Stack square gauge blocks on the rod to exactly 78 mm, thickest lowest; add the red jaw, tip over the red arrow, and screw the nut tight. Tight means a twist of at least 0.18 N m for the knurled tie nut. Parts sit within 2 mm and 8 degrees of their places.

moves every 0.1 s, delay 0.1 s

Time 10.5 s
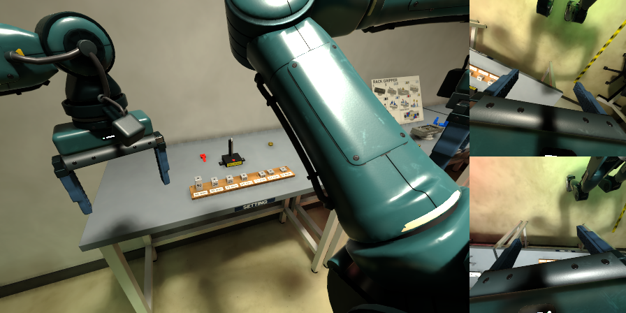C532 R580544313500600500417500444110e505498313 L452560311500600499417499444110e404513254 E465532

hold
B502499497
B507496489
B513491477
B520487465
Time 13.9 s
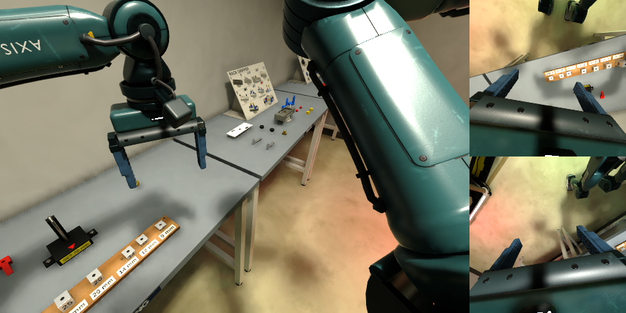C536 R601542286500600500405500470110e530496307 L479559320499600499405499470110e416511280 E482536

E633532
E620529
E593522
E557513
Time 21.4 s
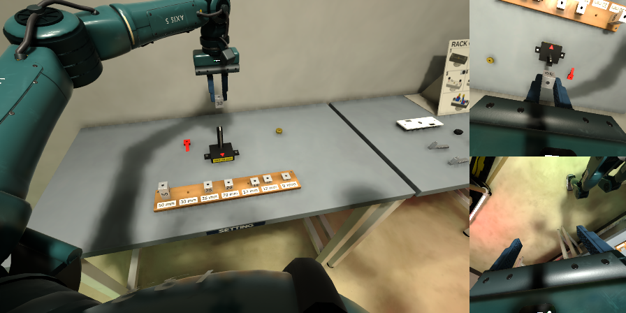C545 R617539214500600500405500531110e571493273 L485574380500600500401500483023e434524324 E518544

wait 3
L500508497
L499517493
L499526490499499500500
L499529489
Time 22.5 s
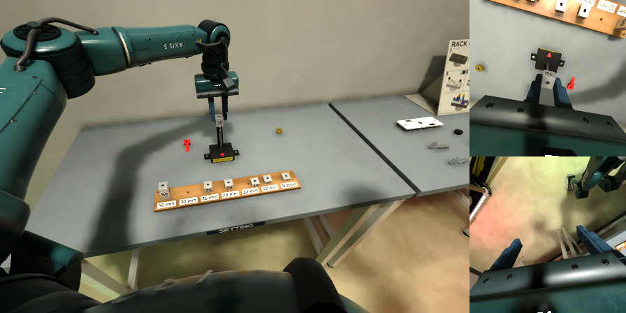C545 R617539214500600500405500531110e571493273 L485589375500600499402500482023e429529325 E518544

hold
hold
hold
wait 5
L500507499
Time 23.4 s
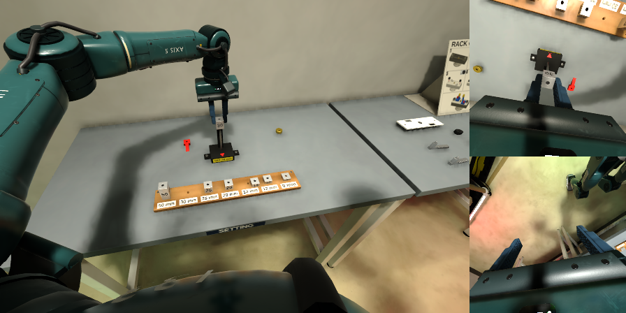C545 R617539214500600500405500531110e571493273 L485590376500600500402500482023e429529325 E518544

L500516499
L500528499
L500536499
L500548499
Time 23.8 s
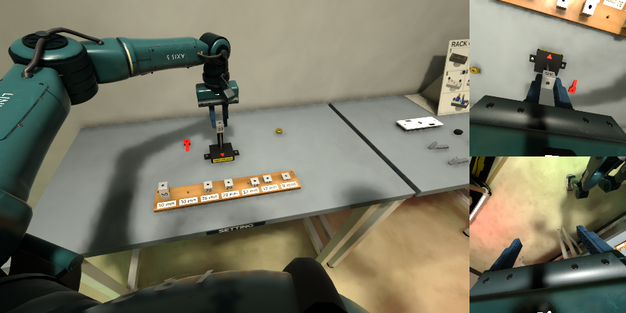C544 R617539214500600500405500531110e571493273 L485598376500600501402501482024e429534326 E518544

L500542499
L500530499
L500518499
L500508499
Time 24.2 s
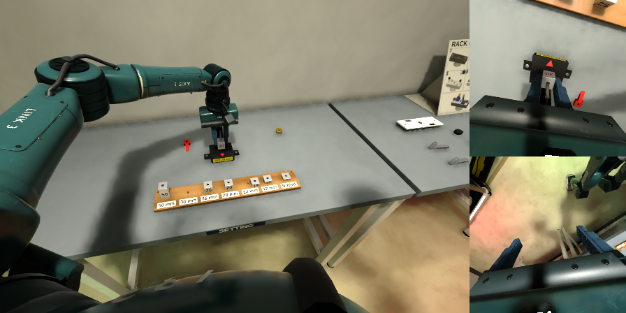C545 R617539214500600500405500531110e571493273 L485614376500600500402500482023e431541326 E518544

hold
hold
L500500499500500500515
hold
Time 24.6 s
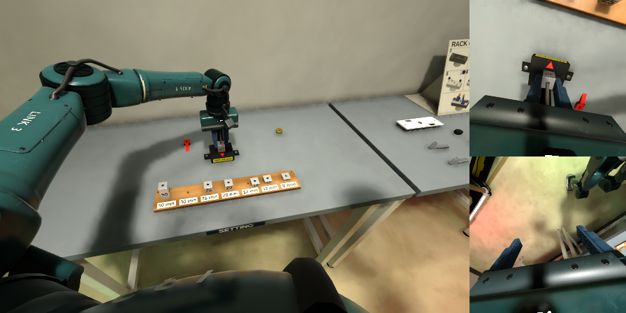C545 R617539214500600500405500531110e571493273 L485615375500600500402500482024e431541326 E518544

hold
L499500500
hold
hold
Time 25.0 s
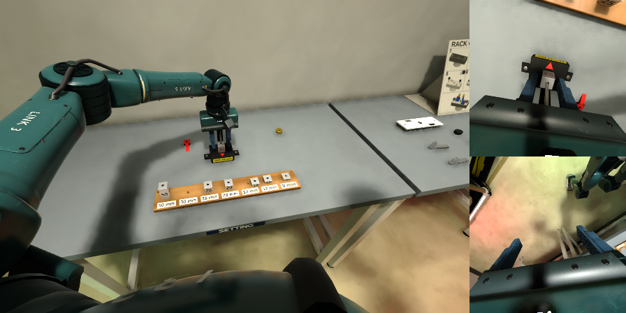C545 R617539214500600500405500531110e571493273 L485615375500600500402500482038e431541326 E518544

hold
L501493494
L502487485
L501485471
L498486458
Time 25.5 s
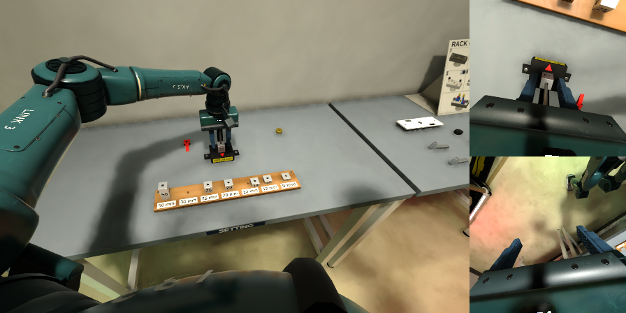C545 R617539214500600500405500531110e571493273 L485611371500600500402500482038e426538325 E518544

L491490452500501500500e467486490
L486494450500502500500
L484500450
L484504452499501500500
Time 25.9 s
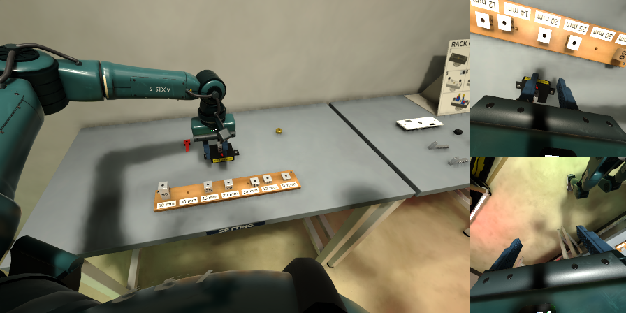C545 R617539214500600500405500531110e571493273 L481608350500600501401500484038e412534320 E518544

L487507463499501500500
L492509476499501500500
L496507488
hold
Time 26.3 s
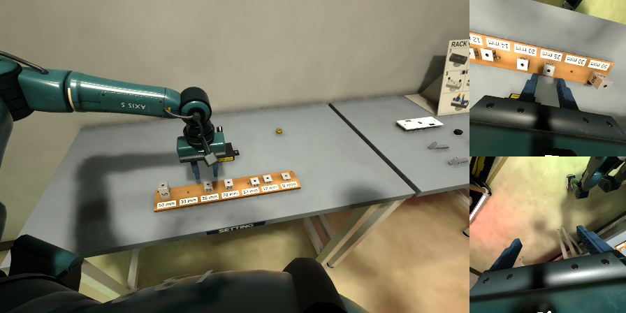C545 R617539214500600500405500531110e571493273 L476611337500600500401500485038e406535317 E518544

hold
hold
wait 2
L500500501
hold
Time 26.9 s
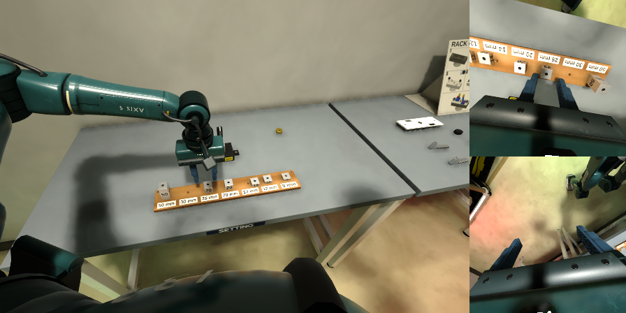C545 R617539214500600500405500531110e571493273 L476611336500600500401500485038e406535317 E518544

hold
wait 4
L502505500500499500500
L503510499500497500500
L502516499500497500500
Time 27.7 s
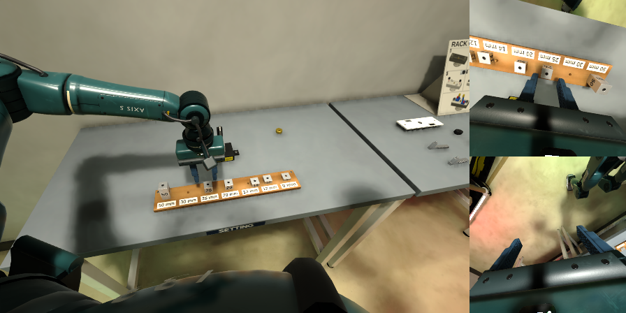C545 R617539214500600500405500531110e571493273 L476612336500600500401500484038e406536318 E518544

L502518500500498500500
L501516500e506504503
L500513500
L500507500
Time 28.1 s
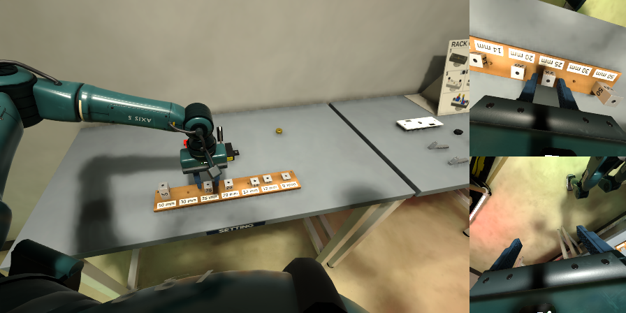C545 R617539214500600500405500531110e571493273 L477619336500600500402500482038e408538319 E518544

hold
hold
L500500500500500500462
hold
hold
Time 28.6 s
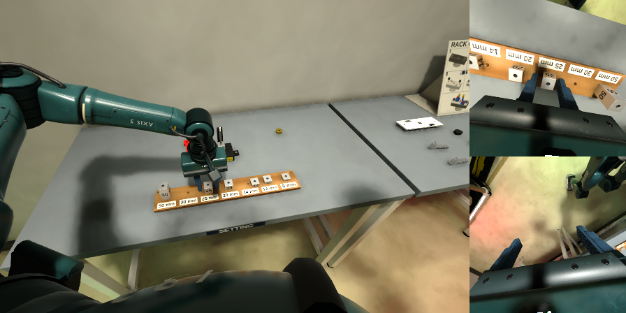C545 R617539214500600500405500531110e571493273 L477621336500600500402500482034e408539319 E518544

hold
hold
hold
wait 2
L500491500
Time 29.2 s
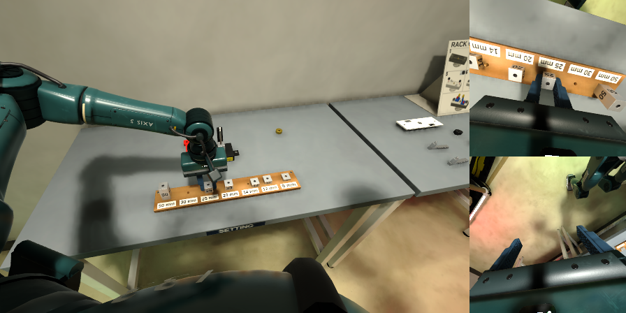C545 R617539214500600500405500531110e571493273 L477621336500600500402500482023e408539319 E518544

L501481504
L503472517
L505469530
L507467538
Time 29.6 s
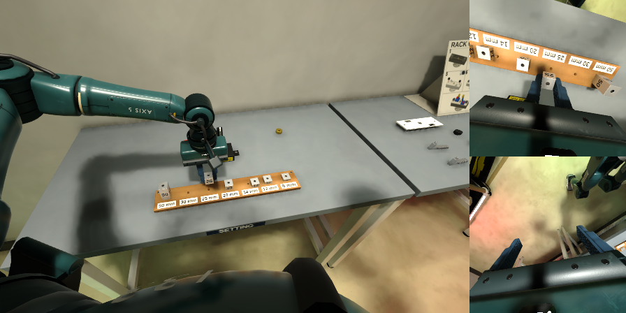C545 R617539214500600500405500531110e571493273 L478609345500600499402500482023e409535319 E518544

L508466539
L508466540
L508467541
L508469542
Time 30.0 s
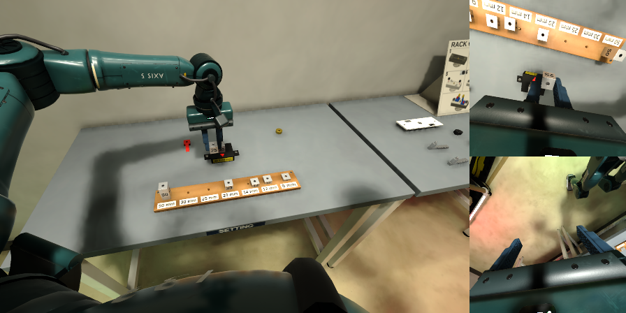C545 R617539214500600500405500531110e571493273 L482596360500600499402500482023e418531322 E518544

L508473541
L506483534
L504493525
L502499513
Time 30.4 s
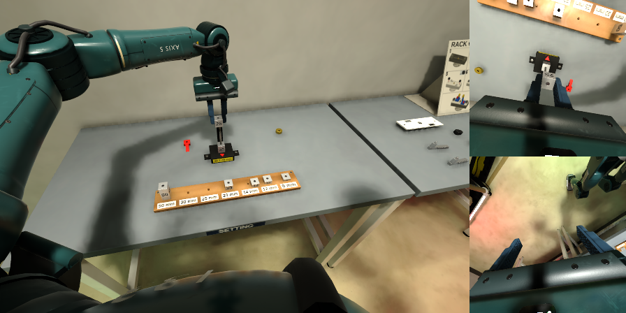C545 R617539214500600500405500531110e571493273 L484588375500600499402500482023e428529325 E518544

hold
hold
hold
hold
hold
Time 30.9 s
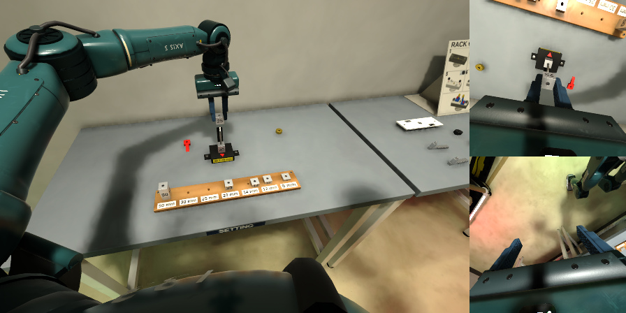C545 R617539214500600500405500531110e571493273 L485588376500600500402500482023e429529325 E518544

hold
L500504500e500498499
L500508499
L500509499
L500507500
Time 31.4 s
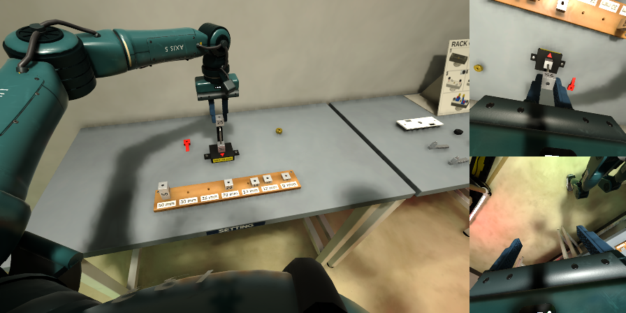C545 R617539214500600500405500531110e571493273 L485590376500600500402500482023e429529325 E518544

L500506500
L500505500
hold
hold
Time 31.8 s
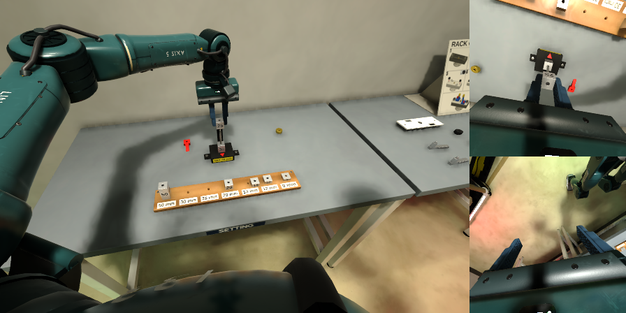C545 R617539214500600500405500531110e571493273 L485593376500600500402500482023e429530325 E518544

hold
L500505500
L500512500
L500519499
L500524499
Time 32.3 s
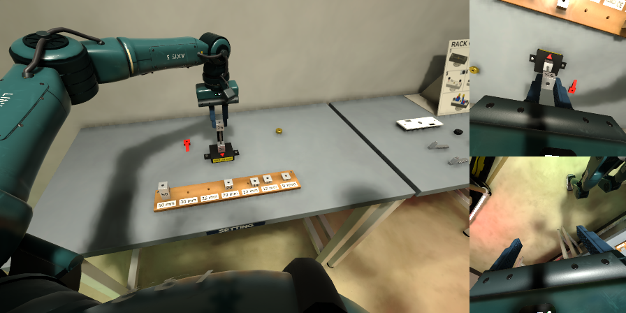C545 R617539214500600500405500531110e571493273 L485596376500600500402500482023e429532325 E518544

L500528500
L500528500
L500521500
L500512500
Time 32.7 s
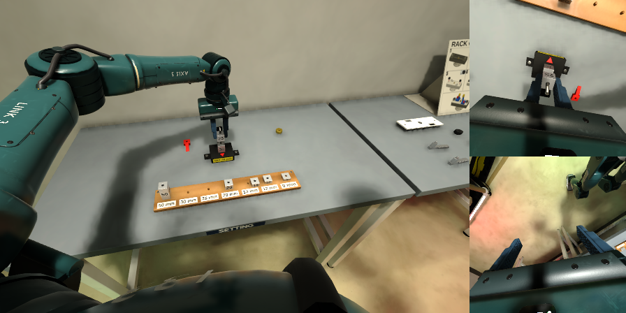C545 R617539214500600500405500531110e571493273 L485608376500600500402500482023e430538325 E518544

hold
L500501500
hold
hold
L500500500500501500515
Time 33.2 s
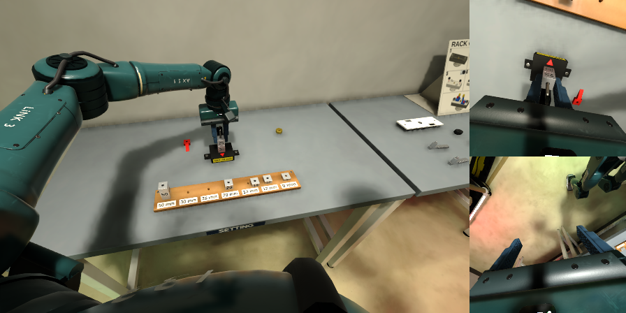C545 R617539214500600500405500531110e571493273 L485610376500600500402500482023e431538326 E518544

hold
hold
hold
hold
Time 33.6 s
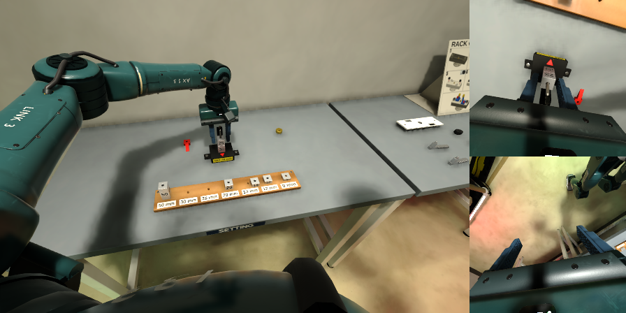C545 R617539214500600500405500531110e571493273 L485610376500600500402500483038e431538326 E518544

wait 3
L501494493
L503488486500499500500
L506486478500495500500
L510489472500489500500
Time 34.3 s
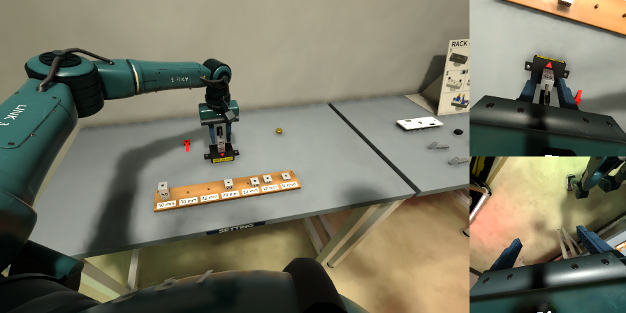C545 R617539214500600500405500531110e571493273 L486606372500600500402500481038e427536325 E518544

L514496474500480500500
L516502479500473500500
L517505482499470500500e508495501
L517505483499469500500
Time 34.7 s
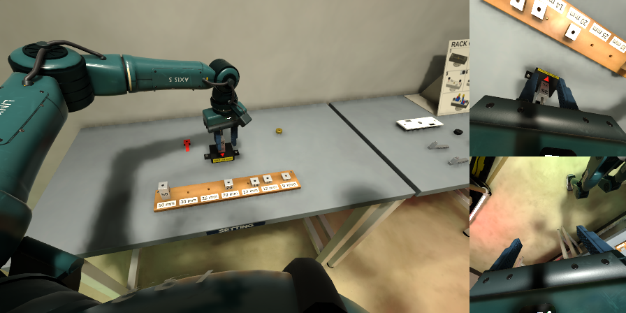C545 R617539214500600500405500531110e571493273 L492605361500600501413500451038e428533325 E518544

L518504483499469499500
L517505483500470499500
L517505483500470500500
L517505483499469500500
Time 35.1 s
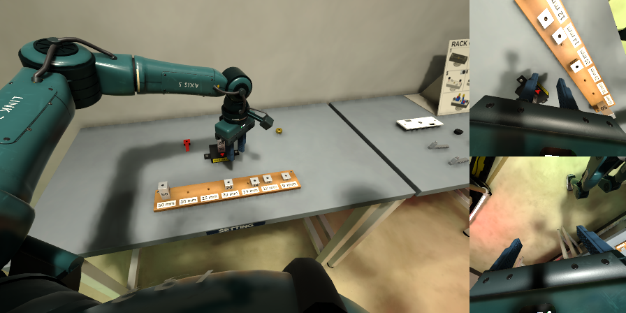C545 R617538214500600500405500531110e571493273 L499607354500600500443500418038e432533326 E518544

L517506483499469500500
L516508483500469500500
L516509484500469500500
L515509485500470499500
